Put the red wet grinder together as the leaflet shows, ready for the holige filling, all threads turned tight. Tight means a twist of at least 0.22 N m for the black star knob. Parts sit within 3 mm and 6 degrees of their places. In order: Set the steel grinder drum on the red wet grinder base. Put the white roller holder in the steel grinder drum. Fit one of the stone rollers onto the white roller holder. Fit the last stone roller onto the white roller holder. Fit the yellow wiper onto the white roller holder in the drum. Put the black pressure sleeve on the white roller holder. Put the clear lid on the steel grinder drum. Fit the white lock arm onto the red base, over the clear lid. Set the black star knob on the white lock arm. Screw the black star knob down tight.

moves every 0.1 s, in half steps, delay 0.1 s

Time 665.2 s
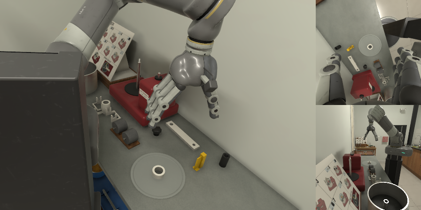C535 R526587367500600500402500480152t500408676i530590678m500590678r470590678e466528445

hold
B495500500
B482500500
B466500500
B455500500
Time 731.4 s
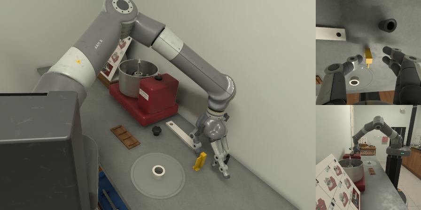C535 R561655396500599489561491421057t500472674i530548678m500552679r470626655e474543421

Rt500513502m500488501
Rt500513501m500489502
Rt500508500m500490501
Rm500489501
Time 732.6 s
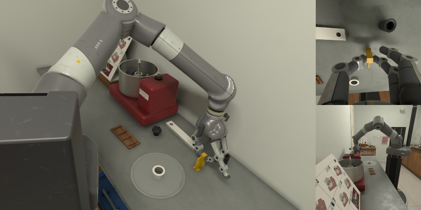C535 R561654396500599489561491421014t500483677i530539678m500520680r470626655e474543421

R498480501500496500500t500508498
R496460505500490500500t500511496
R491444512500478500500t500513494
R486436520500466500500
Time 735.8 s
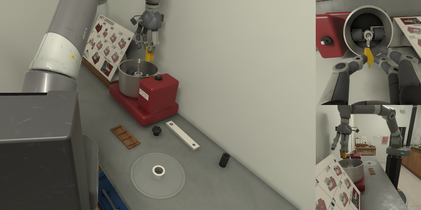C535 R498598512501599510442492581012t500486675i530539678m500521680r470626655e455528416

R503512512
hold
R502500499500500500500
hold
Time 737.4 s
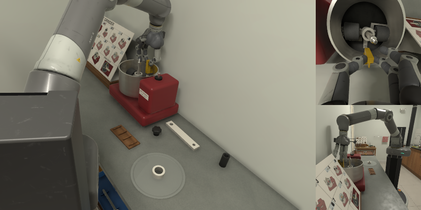C535 R501617513494598518437482575012t500486675i530539678m500521680r470626655e458528416

R500514500
R500516500
R500524500
R498534501t500498502
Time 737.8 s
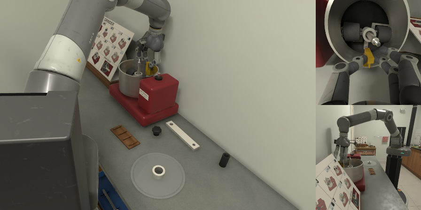C535 R501620513494598519437482575012t500487675i530539678m500522681r470626655e458528416

R499532503t500497503
R499518498t500497503
R498512497
R499512498t500505499
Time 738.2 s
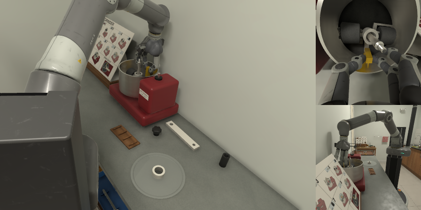C535 R500625513494598518437482575014t500480678i530539678m500518680r470626655e458530417

Rt500509496
hold
hold
R500500500t500506496
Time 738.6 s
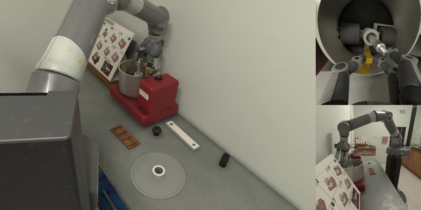C535 R500626513494598518437482575013t500482677i530539678m500518680r470626655e458530417

Rt500509495m500509500
Rt500512494
Rt500514493m500509499
Rt500511496m500509499
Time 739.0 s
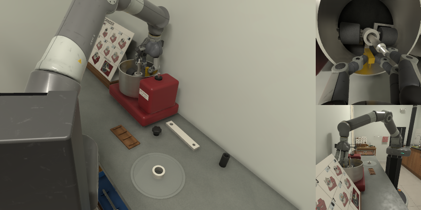C535 R500626513494598518437482575015t500488674i530539678m500527680r470626655e458530417

Rt500506499
Rt500499504m500502500
Rt500490507m500496501
Rt500483508m500493501
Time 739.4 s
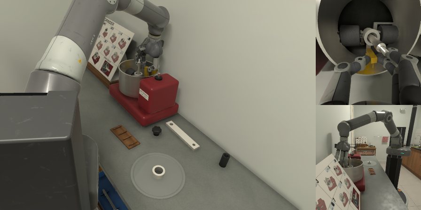C535 R500626513494598519437482575018t500491675i530539678m500532679r470626655e458530417

Rt500489504
Rt500497499m500498499
Rt500503497m500499498
Rt500504497m500499497
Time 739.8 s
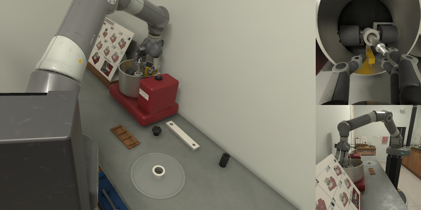C535 R500626513494598519437482575023t500482678i530539678m500528680r470626655e458530417

hold
Rm500495498
Rm500493499
Rm500491500
Rm500491501
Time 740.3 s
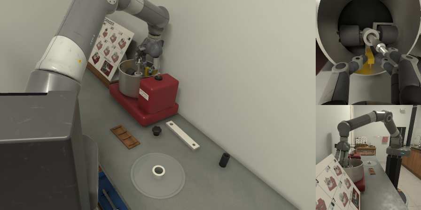C535 R500626513494598518437482575016t500485676i530539678m500524677r470626655e458530417

Rt500501500m500493501
Rt500502499m500495500
Rt500503499m500497499
Rm500499498
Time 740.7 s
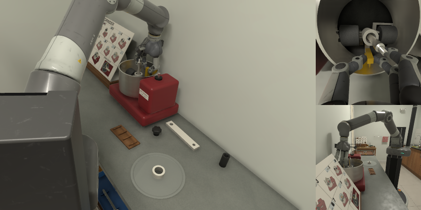C535 R500626513494598519437482575015t500484676i530539678m500522679r470626655e458530417

Rt500504498m500503498
Rt500504498m500505498
hold
Rt500498501m500498500
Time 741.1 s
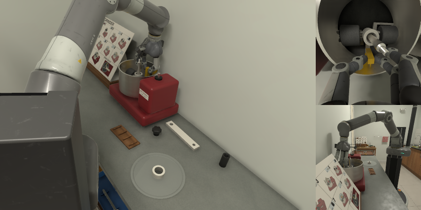C535 R501626513494598518437482575017t500487675i530539678m500527678r470626655e458530417

Rt500496502m500494501
Rt500494503m500495501
Rt500494503m500496501
Rt500499501m500496500
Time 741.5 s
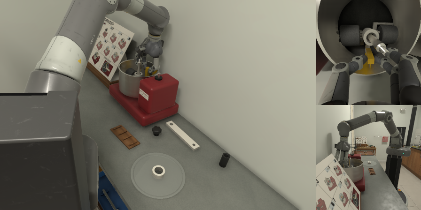C535 R500626513494598519437482575018t500483677i530539678m500524679r470626655e458530417

R502500499500502500500t500502499m500497499
R502500496m500498498e492502502
R504500495500504500500t500503498m500499497
Rt500502499m500500497
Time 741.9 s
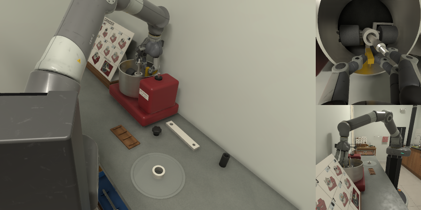C535 R501626512494598519438482576017t500484676i530539678m500524678r470626655e457530418

R502500496500504500500
R501500497m500501500
Rm500500501
Rm500499503
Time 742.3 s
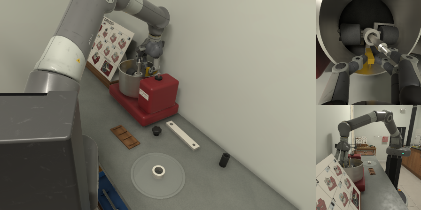C535 R501626512495598519439482578018t500485676i530539678m500526677r470626655e457530417

hold
Rm500498501
Rm500499499
Rm500499498
Rm500498497
Rm500498497
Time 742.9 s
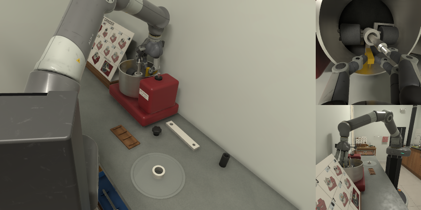C535 R501626512495598519439482577017t500485676i530539678m500525677r470626655e457530417

Rt500496500m500506499
Rt500493500m500510501
Rm500511502
Rt500498500m500503502
Rt500501500m500498501
